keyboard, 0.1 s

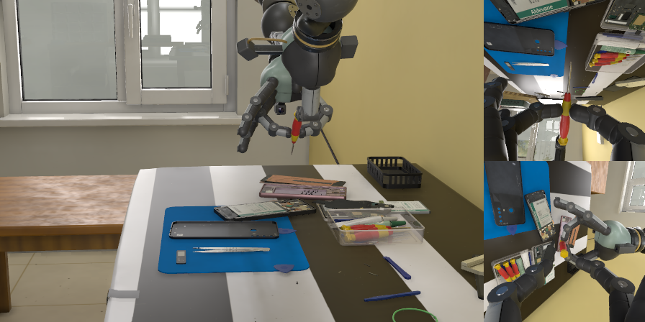R 84 138 1014, -6 65 76, -12 -76 64, 29, tips 0 -24 145, 23 103 129, 0 23 146, -23 103 129. L 81 208 1086, 4 70 -71, 100 0 6, 6, tips 0 15 129, 23 -79 145, 0 -9 131, -23 -80 144. Base. Camera 1051, 0 22 97, 100 0 0

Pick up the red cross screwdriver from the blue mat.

R> a1 f7 w7 L> x6
